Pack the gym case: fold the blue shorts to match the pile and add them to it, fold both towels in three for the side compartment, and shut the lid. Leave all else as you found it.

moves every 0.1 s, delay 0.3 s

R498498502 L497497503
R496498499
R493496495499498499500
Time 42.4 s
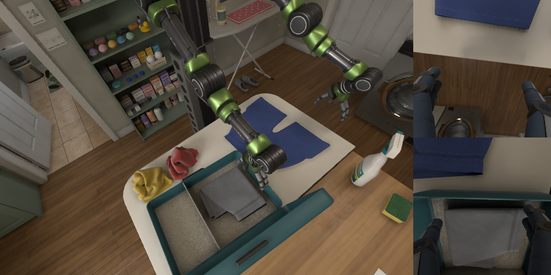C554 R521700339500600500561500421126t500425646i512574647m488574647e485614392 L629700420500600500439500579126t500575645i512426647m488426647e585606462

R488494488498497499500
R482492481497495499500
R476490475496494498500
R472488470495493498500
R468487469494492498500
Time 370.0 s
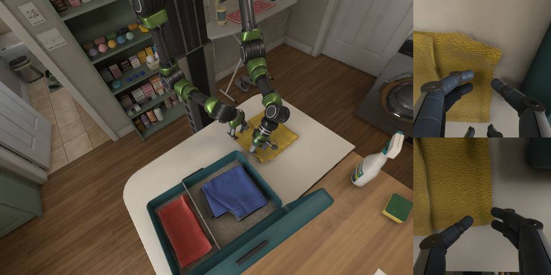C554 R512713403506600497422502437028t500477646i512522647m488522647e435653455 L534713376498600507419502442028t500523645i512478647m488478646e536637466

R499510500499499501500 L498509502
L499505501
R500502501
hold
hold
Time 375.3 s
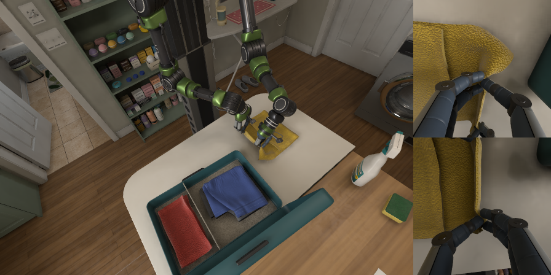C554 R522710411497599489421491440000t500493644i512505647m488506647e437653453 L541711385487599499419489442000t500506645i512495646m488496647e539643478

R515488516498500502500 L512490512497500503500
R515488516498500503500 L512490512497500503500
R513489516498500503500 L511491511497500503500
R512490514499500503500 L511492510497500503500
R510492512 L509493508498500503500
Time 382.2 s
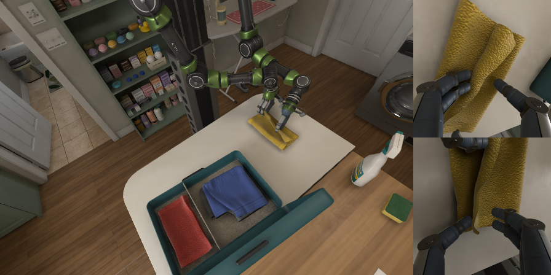C554 R553714439476594475426466442031t500475645i512523647m488523646e468649449 L566714409467589468450455426037t500527646i512473647m488474646e539651504

R499499500502500497500 L499499499503501496500i500497500
R498499500503500496500 L498499498504502495500
R498500500503500495500 L498499498506502494500
R498499500504500495500 L499499497507502493500
R499500500504500495500 L499500496507502492500
R499499500504500495500 L499500495507503492500
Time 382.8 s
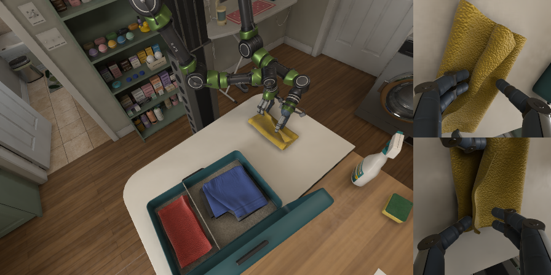C554 R553714439479595477425469441031t500475645i512523647m488523646e465650449 L566714408471591472447460425044t500531646i512470647m488470647e539651503

R499499501504500494500 L500500495507503492500
R499499501504500494500 L500500495508503492500
R499499501504500494500 L500500495508502492500
R500499501504500495500 L500500495507503492500
R499500501504500495500 L501500495507503492500
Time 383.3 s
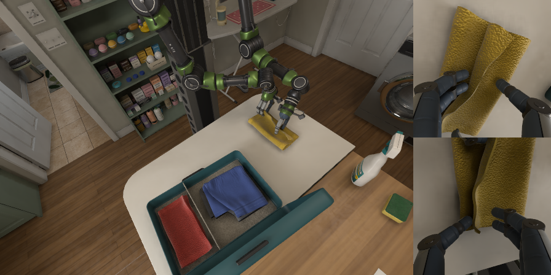C554 R554714439488598483423480440031t500475645i512523647m488523646e461651449 L567714407482597484440477424044t500531646i512470647m488470647e540651500

R500500501504500494500 L500500494507503493500
R500500501504500493500 L501500493508502493500
R500500501504500493500 L501501492508502493500
R500500501505500493500 L502501492509501493500
R500500501505500493500 L502501491508502493500
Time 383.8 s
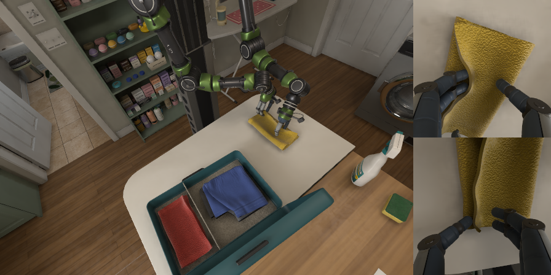C554 R554714440496599489421490439031t500475645i512523647m488523646e457652449 L568715404492600495435491424044t500531646i512470647m488470647e541649494

R501500502506500493500 L503501491508502493500
R501501502505500493500 L503500492508502493500
R502501503504501495500 L505500493506501494500
R503500504503501497500 L508499495504501495500
R504500504 L512499498503502496500
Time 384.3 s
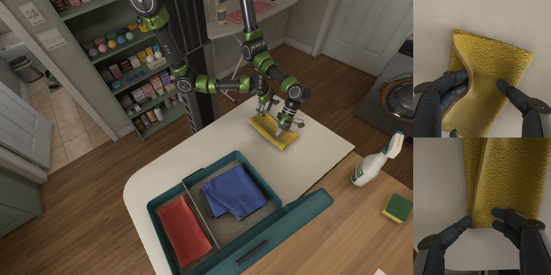C554 R555715440506600496421503439031t500475645i512523647m488523646e453652449 L569716401503600507433508426044t500531646i512470647m488470647e542646486

R506500505502500499500 L515499501502502496500
R506500505502501499500 L517499503502502496500
R506500506502501499500 L518499503501502496500
R506500505 L517499504501502497500
R506500505 L516499505
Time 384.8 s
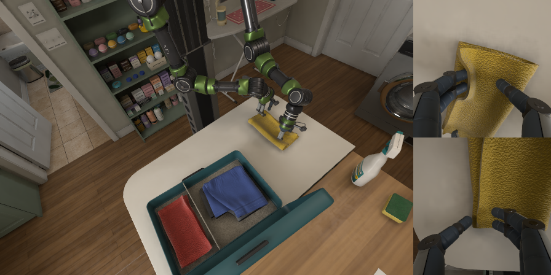C554 R557715442510599500421508440031t500475645i512523647m488523646e453652449 L574716399511599513432517429044t500531646i512470647m488470647e544644482

R506499505501501500500 L516499505500501498500
R505499505 L516499505500501499500
R505499504 L515499505500502499500
R505499503500500501500 L515499506499502499500
R505499503 L514499507499502499500
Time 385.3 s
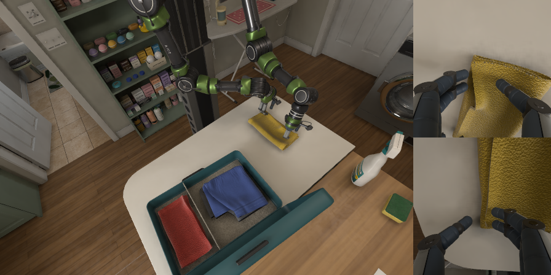C554 R560715444511599502420510441031t500475645i512523647m488523646e456652448 L583716401515598514431521430044t500531646i512470647m488470647e547643481

R505499504500501501500 L514499508499502499500
R505499504500501501500 L513498508499502500500
R506498504 L512497509498502501500
R507497504499500502500 L511496509498502502500
R507495504 L511495510498503503500
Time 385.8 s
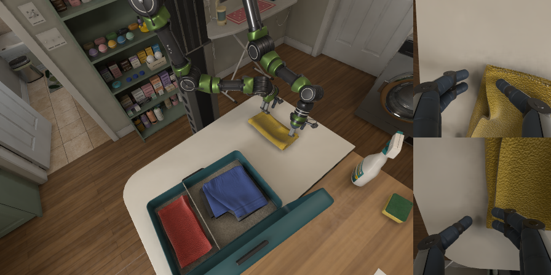C554 R563715445509600502419509442031t500475645i512523647m488523646e459651448 L590716403516598512429520432044t500531646i512470647m488470647e549643482

R507493504498500502500 L511492510498503504500
R506492504 L511490510498503504500
R506492504499500502500 L509490509498503503500
R505492503499500502500 L507490508498503503500
R504493502 L504492507
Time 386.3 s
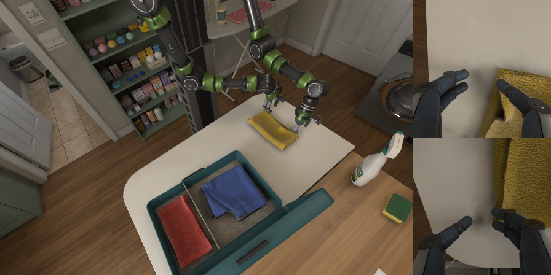C554 R566713446507600501419506442031t500475645i512523647m488523646e463650448 L595714407512599509426515435044t500531646i512470647m488470647e552643484

R503494502 L503494505499501502500
L502496503
hold
hold
hold
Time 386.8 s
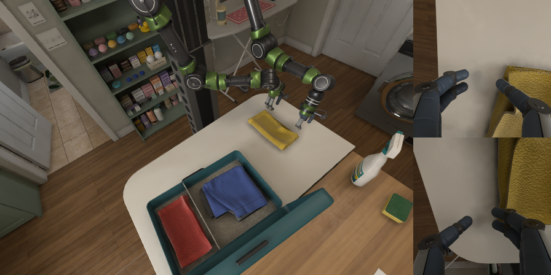C554 R568711448505600500419504442031t500475645i512523647m488523646e466649448 L598710410509599506423511437044t500531646i512470647m488470647e553643485

R497500498499500500500t500496500i500505500m500505500 L496499500500500501500
R496500496499500501500t500493500i500507500m500507500 L492499499499501501500
R493500492498500502500t500494500 L488500497499501502500
R492500490 L485500496498501503500
R490501488498500502500 L483501495498501505500
R490501487498500503500 L481502494498502506500
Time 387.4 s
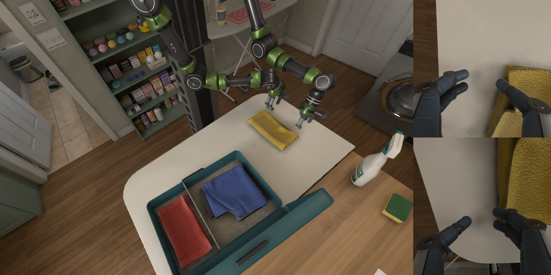C554 R568711446504600499419502442041t500470645i512529647m488528646e465650448 L596710409507600505423509437044t500531646i512470647m488470647e553644486

R490502487497500503500 L481503494498502506500
R491502488497500503500 L483503495497502505500
R492504490497500503500 L485504496497502505500
R493504491498500503500 L487505497497502506500
R493506493498500503500 L488507498498502505500
